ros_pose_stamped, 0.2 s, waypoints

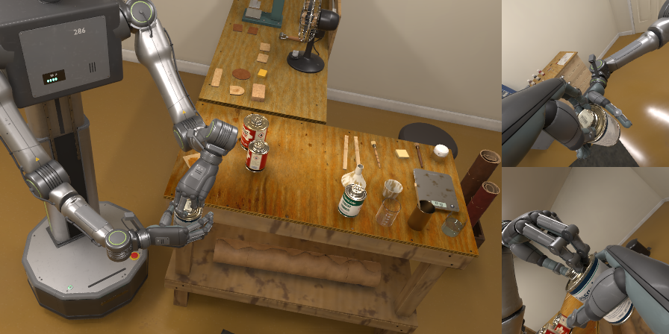R 648 145 1103, -42 91 0, 91 42 5, 105, tips 18 -5 148, 25 117 149, 5 117 149, -15 118 145, -33 116 126. L 662 120 1153, 0 0 -100, -35 94 0, 36, tips 18 -30 147, 28 -83 149, 8 -85 149, -12 -51 67, -26 -49 61. Camera 1425 -419 2250, -51 51 -70, 60 79 14
right_pose: {position: {x: 0.6484, y: 0.1450, z: 1.1032}, orientation: {x: -0.367, y: -0.605, z: -0.394, w: 0.587}}
right_gripper: {position: 0.1045}
right_thumb: {thumb_x: 0.0178, thumb_y: -0.0055, thumb_z: 0.1483}
right_index: {index_x: 0.0250, index_y: 0.1170, index_z: 0.1491}
right_middle: {middle_x: 0.0048, middle_y: 0.1168, middle_z: 0.1491}
right_ring: {ring_x: -0.0149, ring_y: 0.1177, ring_z: 0.1447}
right_little: {little_x: -0.0330, little_y: 0.1165, little_z: 0.1258}
left_pose: {position: {x: 0.6615, y: 0.1198, z: 1.1530}, orientation: {x: -0.176, y: 0.984, z: 0.000, w: 0.000}}
left_gripper: {position: 0.0364}
left_thumb: {thumb_x: 0.0182, thumb_y: -0.0297, thumb_z: 0.1475}
left_index: {index_x: 0.0280, index_y: -0.0830, index_z: 0.1489}
left_middle: {middle_x: 0.0077, middle_y: -0.0847, middle_z: 0.1490}
left_ring: {ring_x: -0.0121, ring_y: -0.0512, ring_z: 0.0667}
left_little: {little_x: -0.0261, little_y: -0.0495, little_z: 0.0607}

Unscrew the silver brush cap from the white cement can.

right_pose: {position: {x: 0.6472, y: 0.1466, z: 1.1029}, orientation: {x: -0.366, y: -0.605, z: -0.394, w: 0.587}}
right_gripper: {position: 0.1048}
right_thumb: {thumb_x: 0.0179, thumb_y: -0.0059, thumb_z: 0.1481}
right_index: {index_x: 0.0250, index_y: 0.1166, index_z: 0.1492}
right_middle: {middle_x: 0.0048, middle_y: 0.1171, middle_z: 0.1491}
right_ring: {ring_x: -0.0149, ring_y: 0.1175, ring_z: 0.1447}
right_little: {little_x: -0.0334, little_y: 0.1183, little_z: 0.1246}
left_pose: {position: {x: 0.6613, y: 0.1194, z: 1.1539}, orientation: {x: -0.176, y: 0.984, z: 0.000, w: 0.001}}
left_gripper: {position: 0.0213}
left_thumb: {thumb_x: 0.0239, thumb_y: -0.0788, thumb_z: 0.1252}
left_index: {index_x: 0.0254, index_y: -0.0586, index_z: 0.1414}
left_middle: {middle_x: 0.0065, middle_y: -0.0580, middle_z: 0.1381}
left_ring: {ring_x: -0.0122, ring_y: -0.0515, ring_z: 0.0663}
left_little: {little_x: -0.0256, little_y: -0.0495, little_z: 0.0607}
